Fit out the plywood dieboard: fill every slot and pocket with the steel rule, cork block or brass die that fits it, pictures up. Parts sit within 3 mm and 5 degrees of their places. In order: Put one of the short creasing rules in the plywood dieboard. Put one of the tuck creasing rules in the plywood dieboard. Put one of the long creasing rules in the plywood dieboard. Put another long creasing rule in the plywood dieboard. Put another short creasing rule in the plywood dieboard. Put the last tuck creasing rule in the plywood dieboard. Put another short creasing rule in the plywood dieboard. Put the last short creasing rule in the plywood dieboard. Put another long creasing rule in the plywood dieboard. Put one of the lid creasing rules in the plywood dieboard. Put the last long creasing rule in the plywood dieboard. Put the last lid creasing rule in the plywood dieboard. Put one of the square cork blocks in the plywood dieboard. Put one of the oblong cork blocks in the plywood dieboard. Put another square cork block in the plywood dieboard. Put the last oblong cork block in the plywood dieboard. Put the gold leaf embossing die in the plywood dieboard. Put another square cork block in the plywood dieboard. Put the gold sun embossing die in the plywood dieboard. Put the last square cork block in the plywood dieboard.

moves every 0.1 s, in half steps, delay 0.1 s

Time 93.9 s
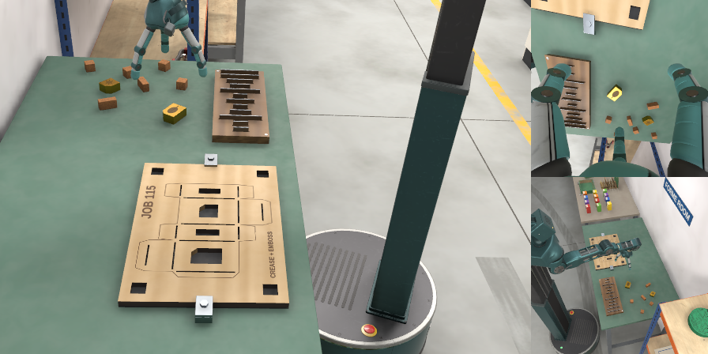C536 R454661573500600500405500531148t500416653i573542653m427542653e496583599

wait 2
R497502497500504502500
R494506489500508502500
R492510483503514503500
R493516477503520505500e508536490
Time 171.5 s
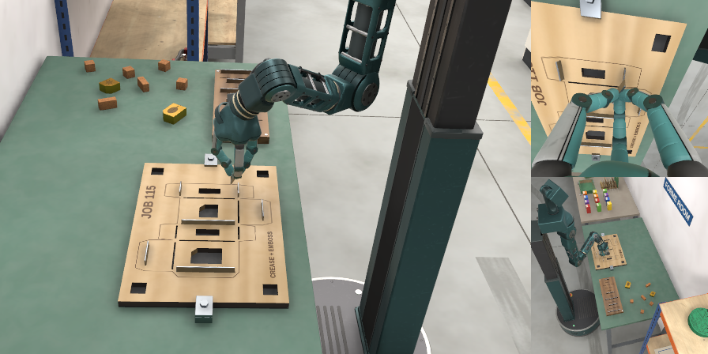C536 R496694512500600501597500474000t500490652i505503651m495503650e555659553

R516510378498454500500
R515510399498464500500t500533475i467481467
R512510424498474498500
R508506453498484498500
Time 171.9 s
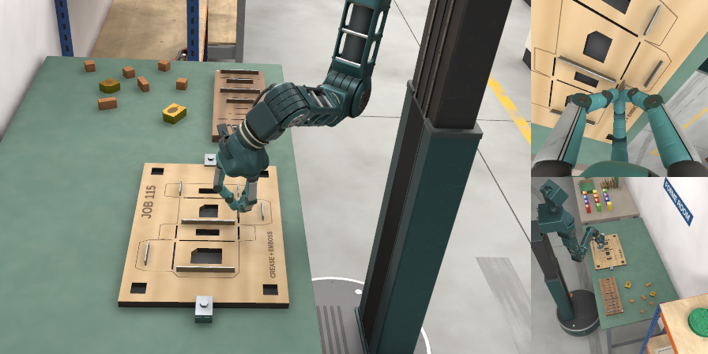C536 R499696491500600501600500501000t500490652i505503651m495503650e550658544

R504504479498492500500
R501502494
R500500498
hold
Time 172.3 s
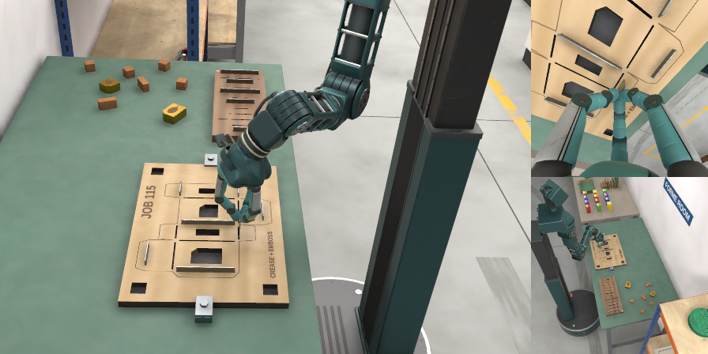C536 R500697488500600500600500505000t500490652i505503651m495503650e550657543

hold
R498514500508500498500
R498526500516500499500
R500528498
R500524498504500501500
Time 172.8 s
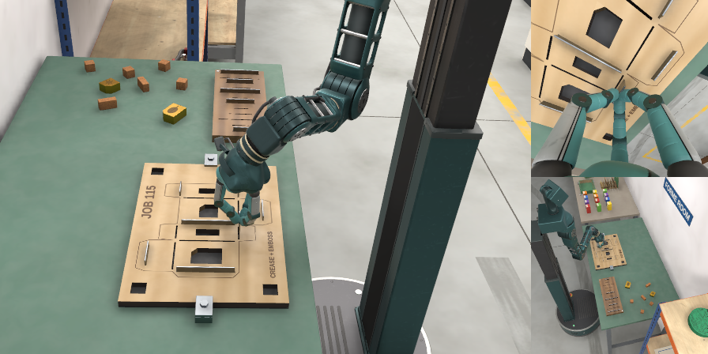C536 R500700488500600507600499505000t500490652i505503651m495503650e549657541

R500520498i467481468
R502514498
R500514502490500500500
R499514506482500500500
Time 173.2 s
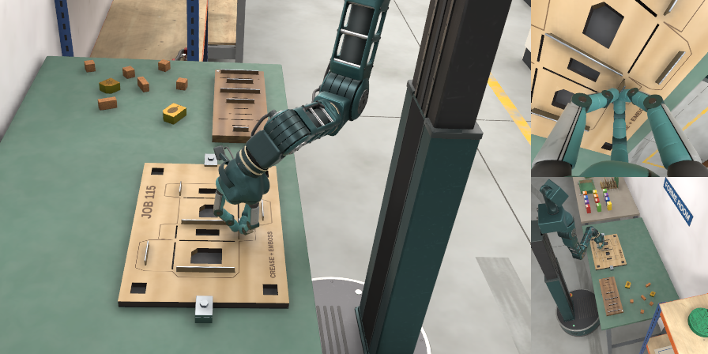C536 R500704487500600508600500505000t500490652i505503651m495503650e550657542

R501510504485500499500
hold
R500500500
hold
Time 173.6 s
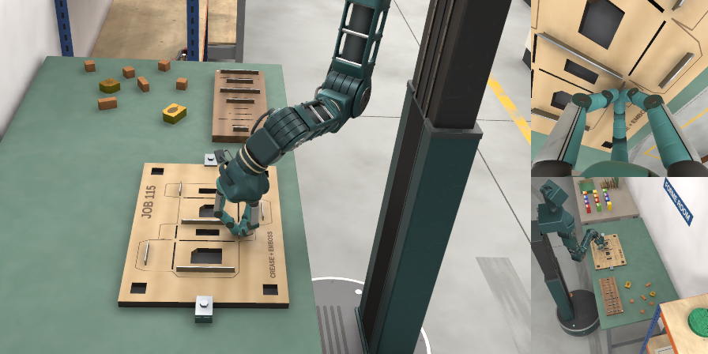C536 R500706488500600499600500505000t500490652i505503651m495503650e551658545

Rt500527482i474485478m527484476
Rt500510495i490495494m510494494
Rt500499500i501500500m499500500
Rt500499500
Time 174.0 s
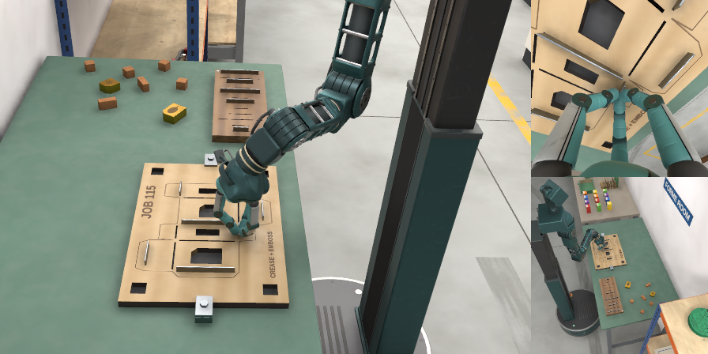C536 R500706488500600499600500505000t500489652i506503652m494503651e551658545

Rt500499499i501501499m499501499
Rt500499499i501501499m499501499
Rt500498499i502501500m498501500
Rt500498499i502501500m498501500
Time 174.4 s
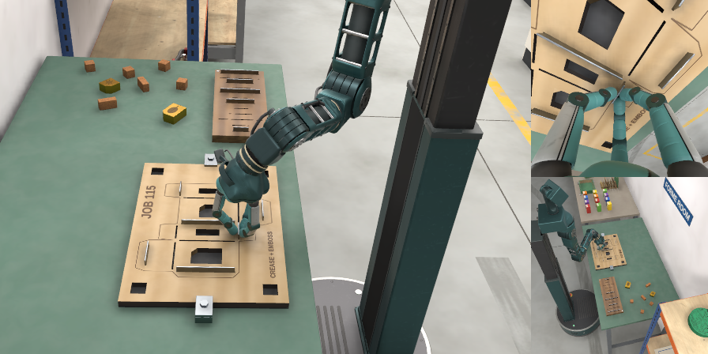C536 R500706488500600499600500505005t500486652i508505651m492505650e551658545

Rm498501500
Rt500500501i503502500m498501500
Rt500500501m497502502
R500498500i503502501
R500496500
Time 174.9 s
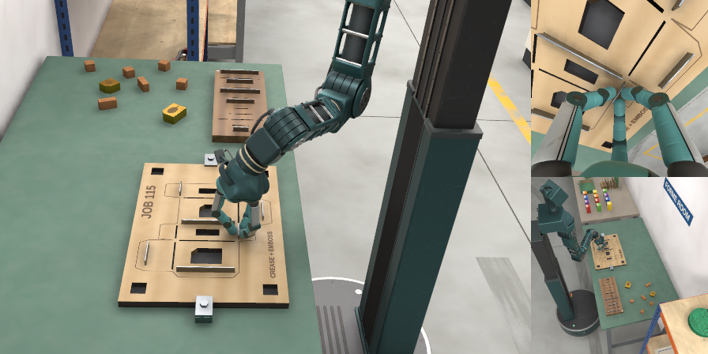C536 R500706488500600499600500505010t500485653i511506651m490506651e551658545

R500488500m498501501
R500478500m499501500
R500464500
R500456500502500500500t500498500i502501500m498501500
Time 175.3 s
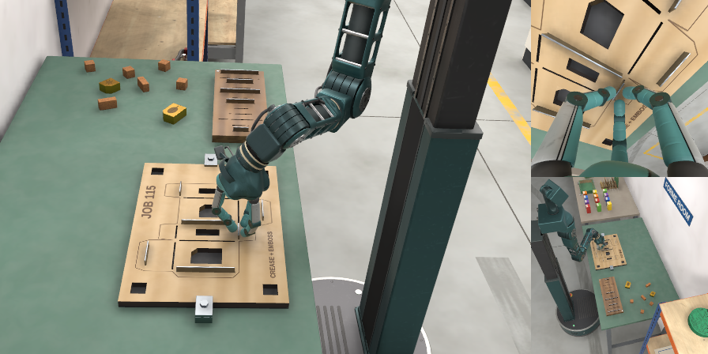C536 R500702488500600499600500505013t500485653i513507652m487507652e551658545

R499462506502502500500
R498472517502506500500
R491482543500516500500
R487488570500526500500
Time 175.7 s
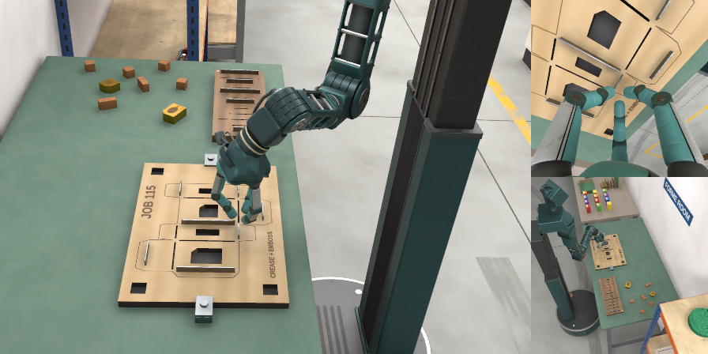C536 R499695490500600500600500502017t500483653i514508652m486508653e550658545

R485494600500538500500
R485496616500546500500
R486500624502552500500
R488500623502556500500
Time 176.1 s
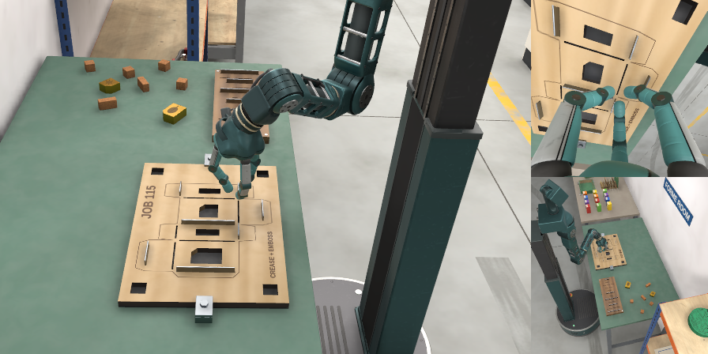C536 R496693509500600499597500478017t500483653i514508652m485508653e554659552

R490500623502558502500
R492502621502560502500
R494502620502562500500
R498500619502564500500
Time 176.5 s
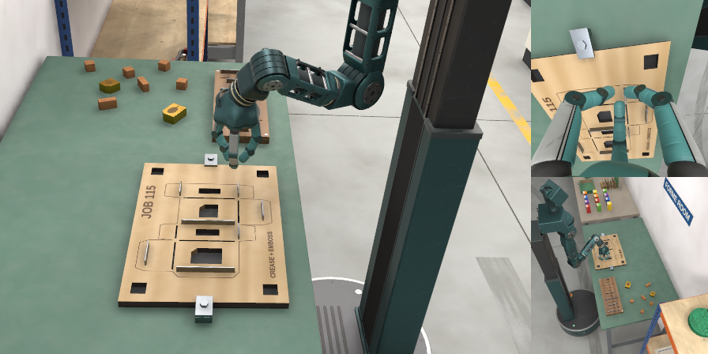C536 R494694538500600499576500435017t500483653i514508652m485508653e561659559

R499502617502564500500
R501504615502564500500
R500504611502562500500
R502506604504558499500
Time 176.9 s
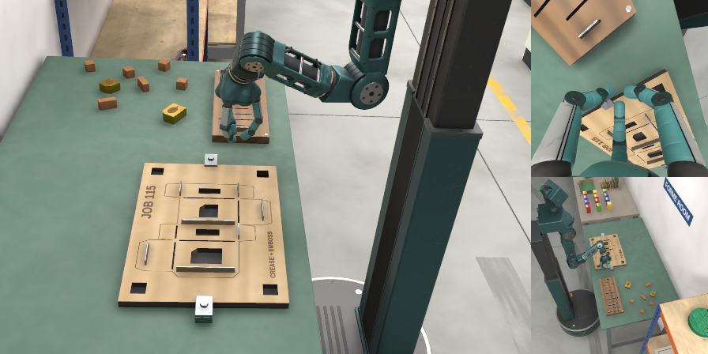C536 R494694562500600499539499408017t500483653i514508652m485508653e561659558

R503508587504548499500
R502508567502536500500
R501506541502522500500
R500504520502510500500
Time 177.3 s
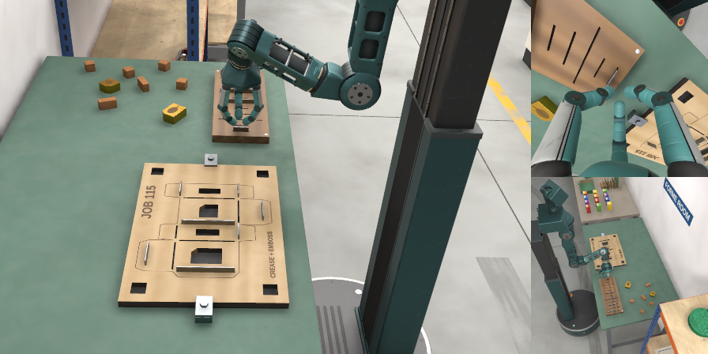C536 R495695578500600499510499401017t500483653i514508652m485508653e559659558

hold
hold
hold
R500512500
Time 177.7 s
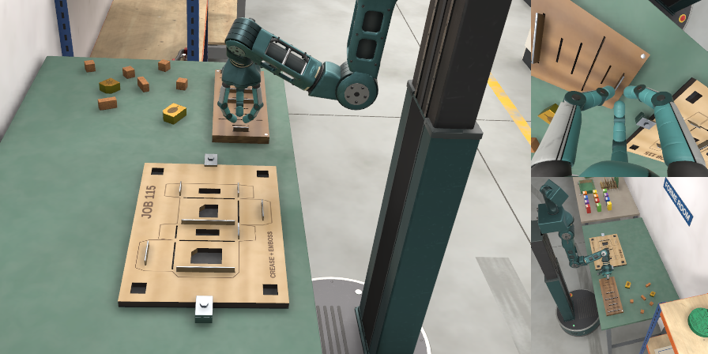C536 R495696580500600500505500400017t500483653i514508652m485508653e558659558

R500524502
R500530502
R500530500t500503500i498499500m503499500
R500524500t500505500i496498500m504497500
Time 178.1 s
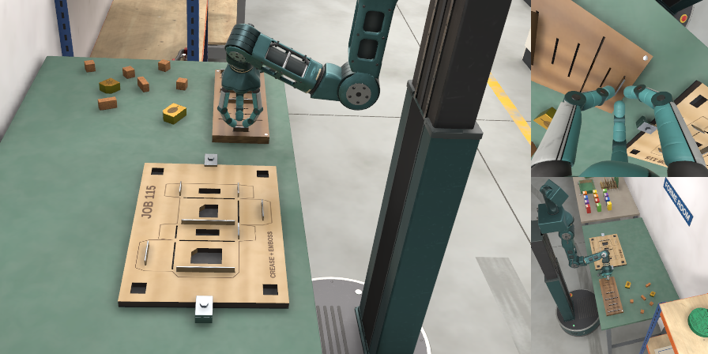C536 R495700581501600500506500400017t500483653i514508652m485508653e559659558

R500516500t500505500
R500510500t500506500i496498500m505497500
Rt500505500i496498500m505497500
Rt500501500i496498500m505497500
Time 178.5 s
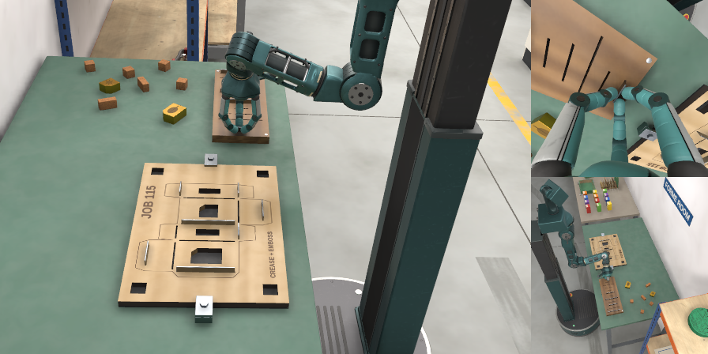C536 R495704581501600500506500400007t500489653i511506653m490506653e560659558

Ri495497500m500500499
R500500500t500500499i495497500
Rt500509496i493496495m509495495
Rt500521488i478487482m525486483
